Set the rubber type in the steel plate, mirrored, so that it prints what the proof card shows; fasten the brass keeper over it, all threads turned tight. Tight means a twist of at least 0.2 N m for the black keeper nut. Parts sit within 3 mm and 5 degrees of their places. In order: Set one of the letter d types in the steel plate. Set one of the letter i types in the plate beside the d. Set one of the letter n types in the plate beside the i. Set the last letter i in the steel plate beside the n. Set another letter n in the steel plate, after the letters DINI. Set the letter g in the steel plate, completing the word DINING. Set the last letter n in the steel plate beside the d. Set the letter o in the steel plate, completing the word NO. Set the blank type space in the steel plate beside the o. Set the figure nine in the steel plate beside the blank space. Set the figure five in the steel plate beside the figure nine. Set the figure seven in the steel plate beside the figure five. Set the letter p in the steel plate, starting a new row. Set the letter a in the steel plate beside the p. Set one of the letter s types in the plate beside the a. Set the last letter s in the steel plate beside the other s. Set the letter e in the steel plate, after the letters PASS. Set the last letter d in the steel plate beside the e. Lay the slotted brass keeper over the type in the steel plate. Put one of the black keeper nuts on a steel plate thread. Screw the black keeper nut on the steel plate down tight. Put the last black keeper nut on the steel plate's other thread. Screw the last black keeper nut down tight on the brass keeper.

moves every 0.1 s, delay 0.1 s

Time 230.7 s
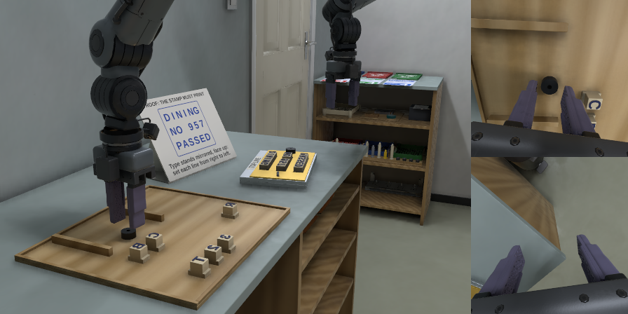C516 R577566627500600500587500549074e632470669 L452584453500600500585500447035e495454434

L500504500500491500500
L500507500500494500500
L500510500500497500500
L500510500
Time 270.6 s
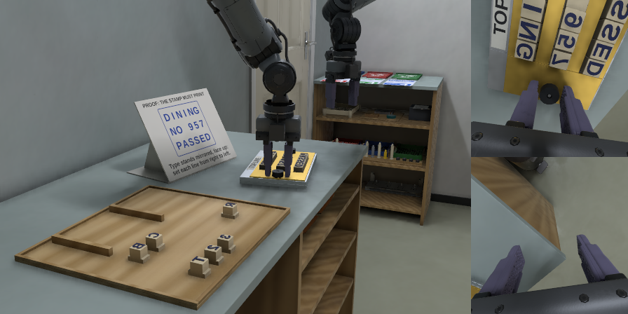C516 R577566627500600500587500549074e632470669 L522586524500600500598500482032e490477468

L500490500
L500479499500500500540
L500465496500500500540e492479495
L503457489500500500540
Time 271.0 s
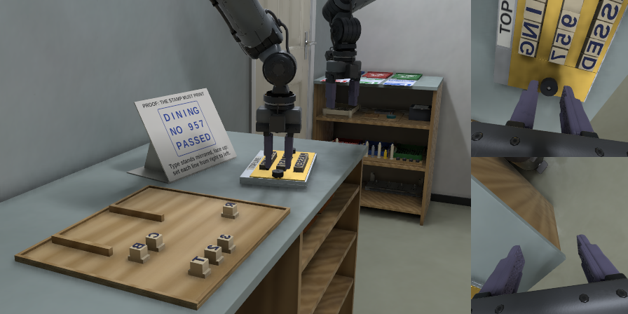C516 R577566627500600500587500549074e632470669 L522579523500600500598500482032e489474468

L507460475500500500540
L511467464499500500540
L512477462499500500538
L510485469
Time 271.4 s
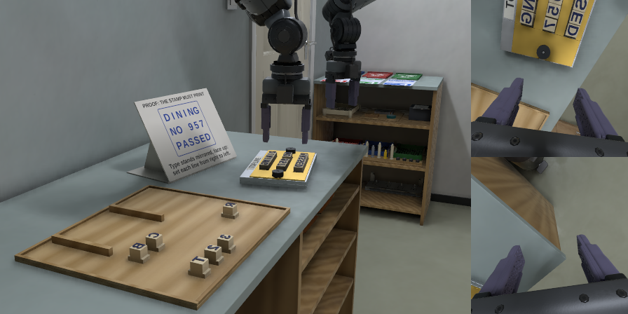C516 R577566627500600500587500549074e632470669 L525562512500600500598500482078e487464458

L507490479
L504494488
L501498495
L500500498
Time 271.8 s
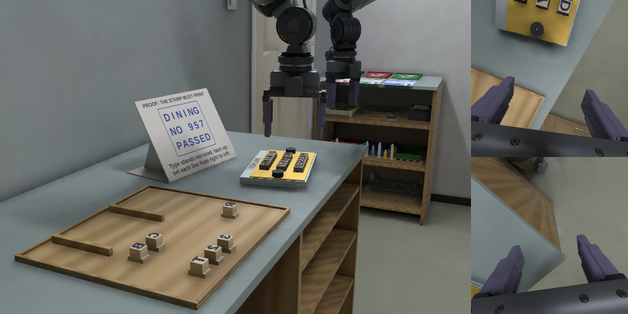C516 R577566627500600500587500549074e632470669 L528558504500600500598500482094e490461447

hold
hold
hold
hold
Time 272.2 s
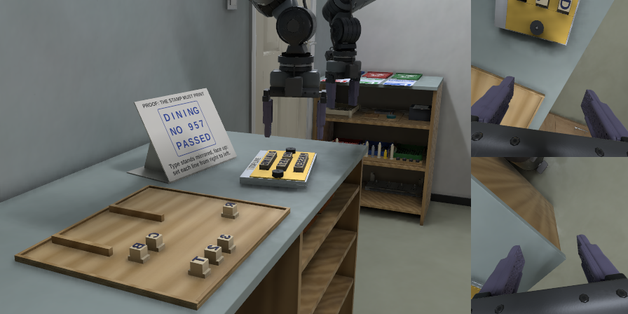C516 R577566627500600500587500549074e632470669 L528559504500600500598500482094e490461447

hold
hold
hold
hold
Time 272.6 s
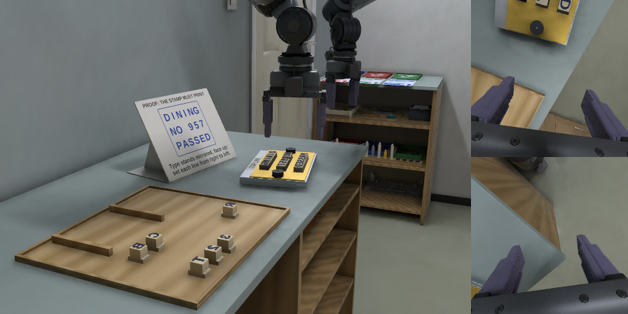C516 R577566627500600500587500549074e631470669 L528559504500600500598500482094e490461447

done
